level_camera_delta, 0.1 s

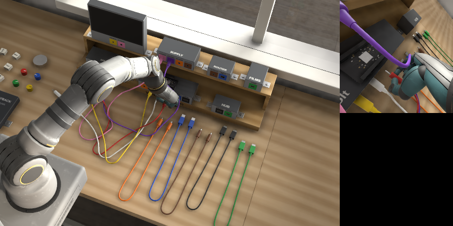R 36 1343 943, -21 96 18, 90 26 -36, 0, tips 13 30 90, 16 47 92, 5 38 53. Base. Camera 2160, 3 83 56, 100 -4 0

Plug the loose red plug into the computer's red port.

R502500503500500500499t504520487i504480485m500500500 B500500500
